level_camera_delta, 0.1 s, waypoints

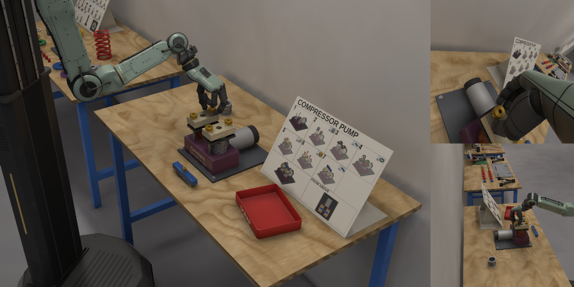R -18 914 1680, 0 100 1, 89 0 -46, 34, tips 19 30 149, 31 83 150, 8 83 150, -14 48 80. Base. Camera 1103, 0 54 84, 100 1 0

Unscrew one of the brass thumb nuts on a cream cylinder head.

R501499500499521500501t500499499i500500499m500501500r500500500 B499500500
